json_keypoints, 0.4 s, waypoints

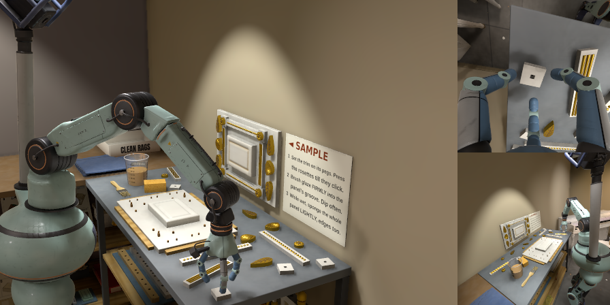R 331 -516 46, 0 1 -100, 33 94 1, 64, tips 0 -40 146, 35 20 147, -35 20 147. Base. Camera -226 -1560 755, 47 84 -27, 88 -48 1
{"arm": {"points": [331.2, -516.9, 166.5, 317.0, -555.3, 46.2, 344.7, -476.4, 46.8], "thumb": [0.0, -39.9, 146.3], "index": [34.5, 19.5, 147.0], "middle": [-34.6, 19.7, 146.6]}, "base": [0.0, 0.0, 0.000]}

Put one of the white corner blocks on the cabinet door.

{"arm": {"points": [327.3, -516.0, 137.4, 313.1, -554.5, 17.1, 340.9, -475.5, 17.7], "index": [34.9, 19.6, 147.0], "middle": [-34.9, 19.8, 147.0]}, "base": [0.2, 0.0, 0.000]}
